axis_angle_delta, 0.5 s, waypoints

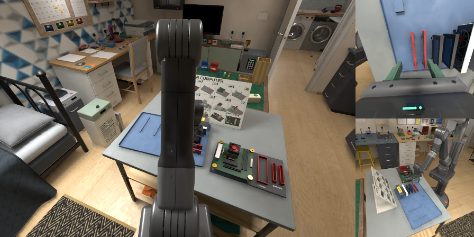R 477 -96 92, 0 -1 -100, 95 -32 0, 68. Base. Camera -84 -2 744, 76 -2 -65, -3 -100 0

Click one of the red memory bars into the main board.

position: 0.3 1.5 -2.8; rotation: 0.96 -0.29 0.02 0.4
base: 0.0 0.0 0.0
